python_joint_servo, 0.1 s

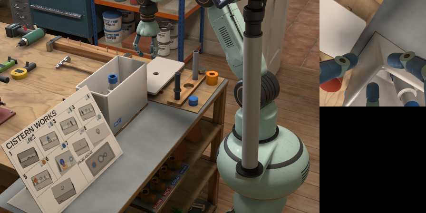R joints 19 26 84 2 67 -114, 512 -169 250, -1 1 -100, -7 100 1, 43, tips 0 -30 147, 26 15 147, -25 15 147. Torso joints 316. Base. Camera -378 1398 1162, 39 -74 -55, -88 -47 -1
arm.servo_j([0.329, 0.450, 1.468, 0.039, 1.162, -1.982])
arm.gripper.move(0.043)
arm.move_thumb(0.000, -0.030, 0.147)
arm.move_index(0.026, 0.015, 0.147)
arm.move_middle(-0.025, 0.015, 0.147)
torso.move(0.316)
base.move(0.000, 0.000, 0.000)

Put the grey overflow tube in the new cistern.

arm.servo_j([0.423, 0.454, 1.485, 0.036, 1.145, -2.076])
arm.gripper.move(0.044)
arm.move_thumb(0.000, -0.030, 0.146)
arm.move_middle(-0.026, 0.015, 0.147)
